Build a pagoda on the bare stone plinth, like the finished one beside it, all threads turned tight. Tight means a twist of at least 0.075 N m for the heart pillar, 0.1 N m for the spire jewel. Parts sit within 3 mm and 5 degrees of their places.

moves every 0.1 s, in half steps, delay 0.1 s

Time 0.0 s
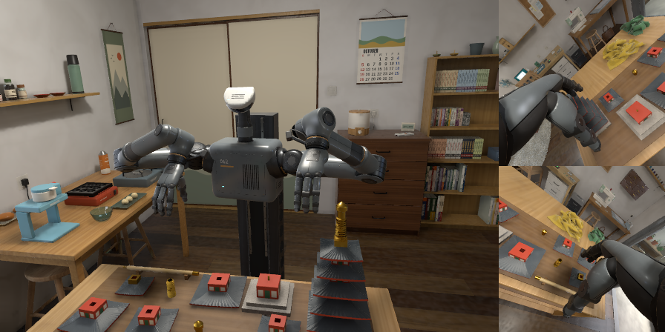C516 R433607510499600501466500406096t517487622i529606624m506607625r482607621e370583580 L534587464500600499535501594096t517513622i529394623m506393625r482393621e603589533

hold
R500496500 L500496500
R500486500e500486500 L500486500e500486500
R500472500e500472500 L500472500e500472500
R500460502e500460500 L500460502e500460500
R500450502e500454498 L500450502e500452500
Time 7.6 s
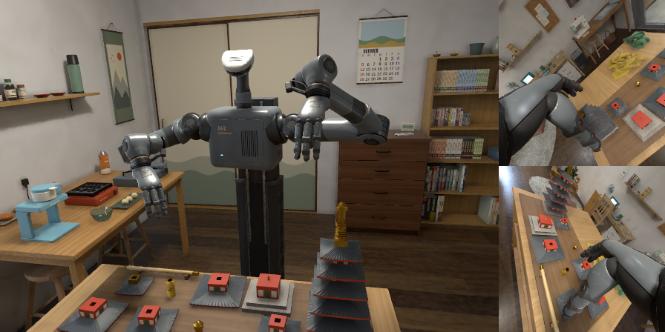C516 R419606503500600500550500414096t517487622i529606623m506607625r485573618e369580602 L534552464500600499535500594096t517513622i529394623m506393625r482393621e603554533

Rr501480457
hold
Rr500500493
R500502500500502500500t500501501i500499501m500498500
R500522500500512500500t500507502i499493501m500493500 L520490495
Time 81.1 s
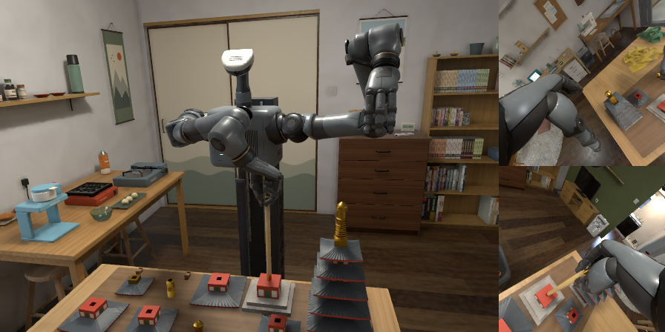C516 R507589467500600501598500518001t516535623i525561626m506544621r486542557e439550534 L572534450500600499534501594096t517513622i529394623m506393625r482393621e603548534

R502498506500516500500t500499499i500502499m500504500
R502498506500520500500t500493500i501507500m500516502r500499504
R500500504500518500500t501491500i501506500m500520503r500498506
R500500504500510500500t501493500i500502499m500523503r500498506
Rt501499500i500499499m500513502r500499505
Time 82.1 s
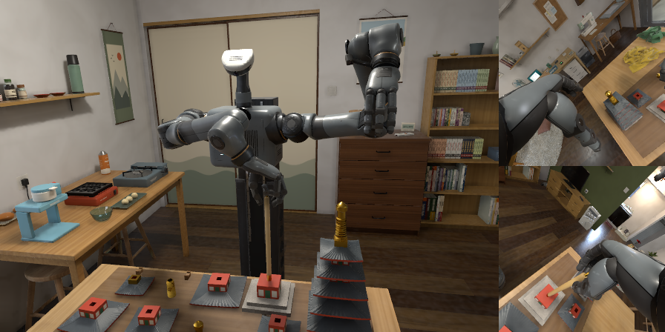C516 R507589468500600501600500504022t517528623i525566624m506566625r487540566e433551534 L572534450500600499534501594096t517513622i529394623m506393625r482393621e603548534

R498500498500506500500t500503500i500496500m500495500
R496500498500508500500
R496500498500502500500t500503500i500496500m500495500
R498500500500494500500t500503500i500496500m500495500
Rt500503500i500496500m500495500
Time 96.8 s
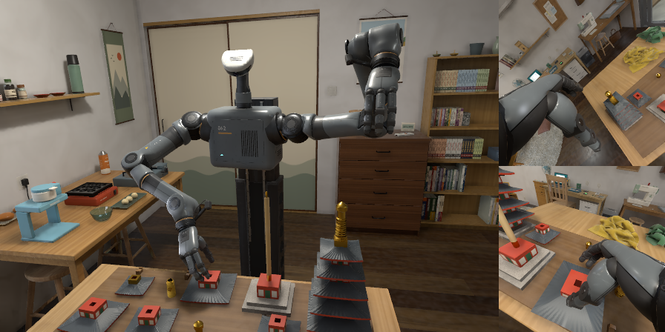C516 R459649482545589495487501401074t517501624i528592625m506592625r487540567e382588575 L572534450500600499534501594096t517513622i529394623m506393625r482393621e603548534

hold
R500500500
hold
hold
hold
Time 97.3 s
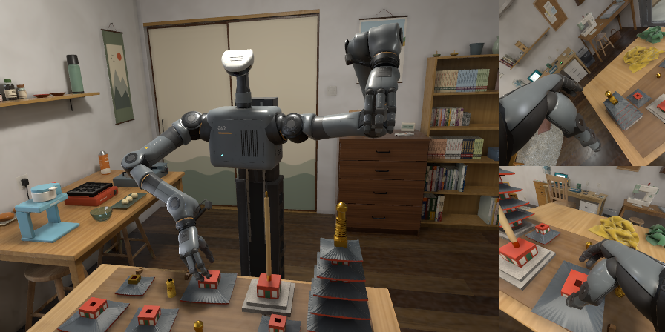C516 R459649482546589495487501401074t517501624i528592625m506592625r487540567e382588574 L572534450500600499534501594096t517513622i529394623m506393625r482393621e603548534

hold
R500520500t500503500i500498500m500498500
R500540500498502498500t500507501i500496501m500497500r500500499
R500546500t500502500i500497500m500498500r500499500
R498540500t500505500i499493500m500494500r500500501
R500524500t500509500i499489500m500489500r500500501
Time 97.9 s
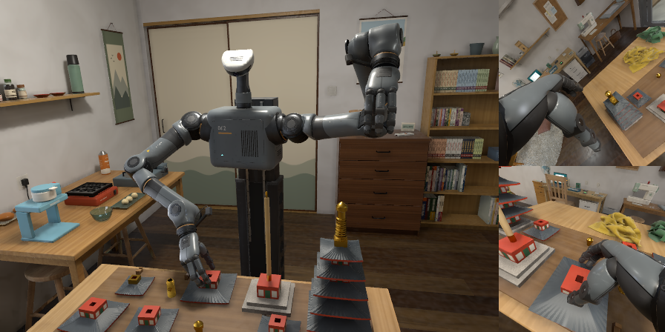C516 R459655482546589494487501401068t517505624i527589625m506590625r487540566e384593576 L572534450500600499534501594096t517513622i529394623m506393625r482393621e603548534

Rt500510500i499490500m500489500
Rt500498500i500495500m500495500
Rt501507499m500497499r500500499
Rt502523497i499490499m500490498r500500497
Rt503538492i499483497m500484496
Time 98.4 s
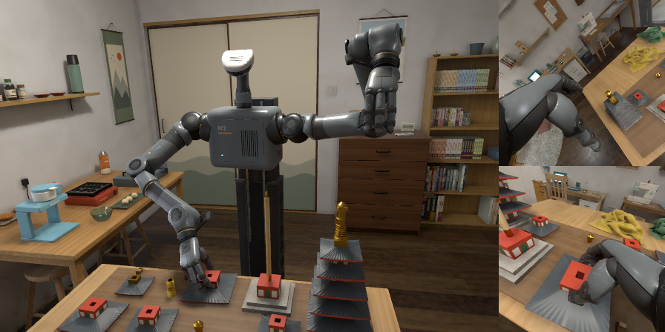C516 R459659482546589494486500401055t517508624i527580625m506580625r487540567e385595576 L572534450500600499534501594096t517513622i529394623m506393625r482393621e603548534

Rt503539491i499481497m500482495r500500497
R500494502t503540489i498478495m500479494r500500497e494488494
R500466500r500500497e486474492
R500432500t504537491i498479496m500480495r500500497
R506406498t504533493i499482497m500482496r500500497
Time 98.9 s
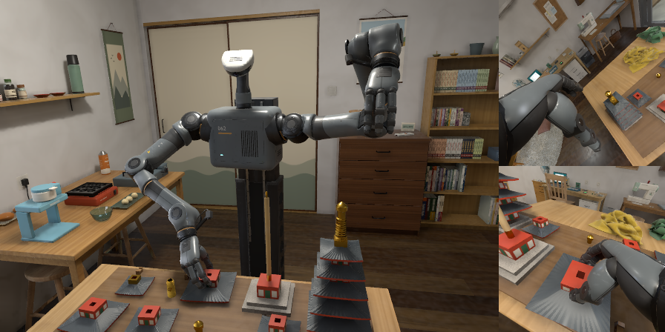C516 R460656482546588494486500401052t516512624i527579625m506580625r487540562e384592575 L572534450500600499534501594096t517513622i529394623m506393625r482393621e603548534

R512388498t504529495i499485498m500485497
R518378497t503524496i499487498m500487497r500501497e485436475
R522374495502502500500t502520498i499489499m500489498e491432470
R524370493t502517498i499490499m500491498e497434468
R526374493500502500500t502518498r500501499e501436468
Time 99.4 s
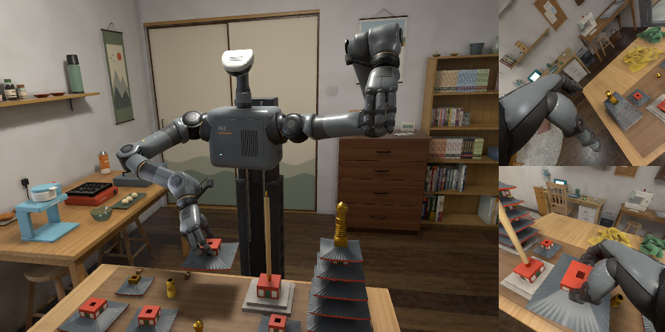C516 R463626480546588493485500401053t516511624i527580625m506580625r487541558e379577571 L572534450500600499534501594096t517513622i529394623m506393625r482393621e603548534

R524372493500502502500t503524496i499488498m500488497
R524372495500502502500t503530494i499485497m500485496r500502499
R524372495500502500500t503533493i499483497m500484495
R526372493500502500500t503533493e517436471
R528372491500502500500e523432469
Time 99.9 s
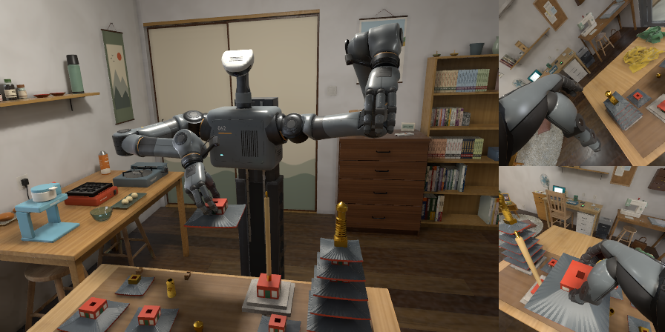C516 R470592478546589493483500401052t517511623i526579625m506579625r486543556e381561562 L572534450500600499534501594096t517513622i529394623m506393625r482393621e603548534

R536378489500502500500t503531494m500485496e535434463
R561398482500504500500t502529495i499485498e552444452
R589422477t502527496i499486498m500487497e576452439
R611454470500502500500t502526496i499487498e592464435
R617484466498504500500t502524496m500488497e598474441
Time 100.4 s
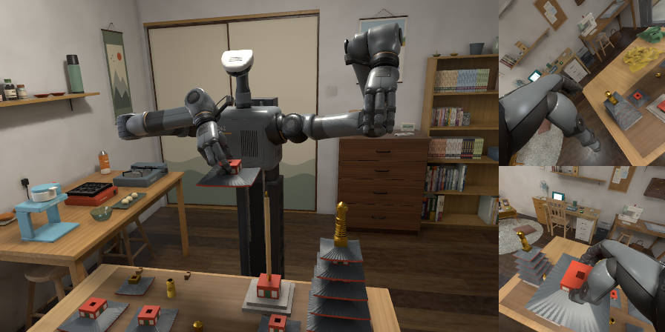C516 R484563474546589492481501402052t517511624i526579625m506579625r486543556e393545550 L571534450500600499534501594096t517513622i529394623m506393625r482393621e603548534

R597508471i499488498
R569522480t502525496i499487498
R534534491t503528496i499486498m500487497
R508540496t503530495i499485498m500486497
R496526500
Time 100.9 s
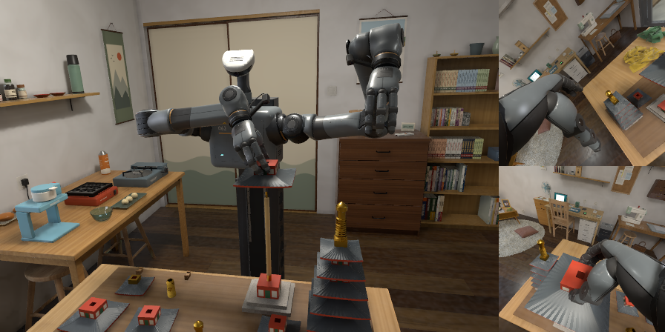C516 R506563467545589491479500402052t517511623i526579625m506579625r486543556e412542540 L572534450500600499534501594096t517513622i529394623m506393625r482393621e603547534

R496510500m500486496
hold
hold
R500498502
hold
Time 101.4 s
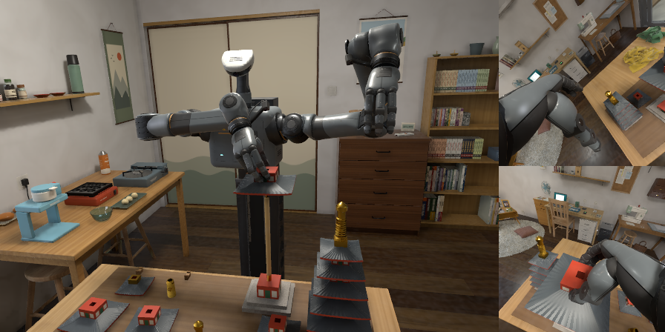C516 R506568467546588490479500402052t517511624i526579625m506579625r486543556e411545540 L572534450500600499534501594096t517513622i529394623m506393625r482393621e603547534

hold
hold
hold
R498514498500500502500
R498530498
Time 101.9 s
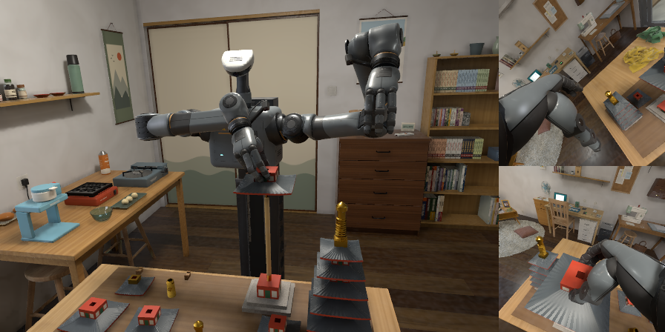C516 R506568467546588490479500402052t517511624i526579625m506579625r486543556e411545540 L572534450500600499534501594096t517513622i529394623m506393625r482393621e603548534

R498546498500502502500
R498556500
R500576502e492536500
R500594502e496542500
R500610500e498554502
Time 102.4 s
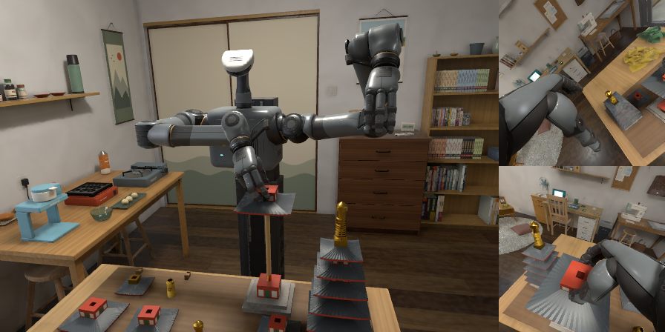C516 R506585467544589490478500402052t517511624i526579625m506579625r486543556e411551539 L572534450500600499534501594096t517513622i529394623m506393625r482393621e603547534

R500620500t502529495e500560504
R498622500e502562506
R498622500e506564508
R498620500e510566510
R498618500e512564512
